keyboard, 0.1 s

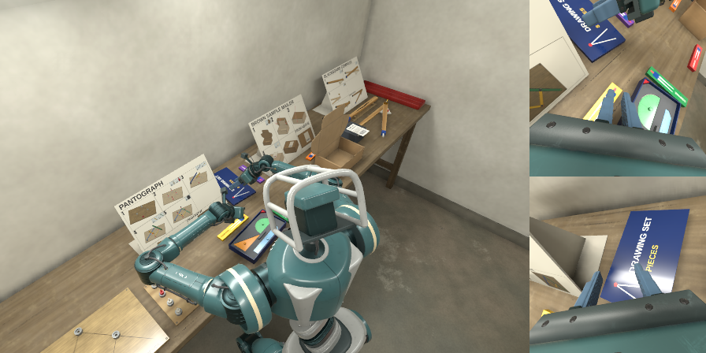R -144 1038 1111, -72 69 9, 31 21 93, 56. L -112 1028 921, 29 72 64, 95 -16 -25, 14. Base. Camera 1112, 0 67 75, 100 0 0

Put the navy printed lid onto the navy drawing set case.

L> a6 f1 w4 q4
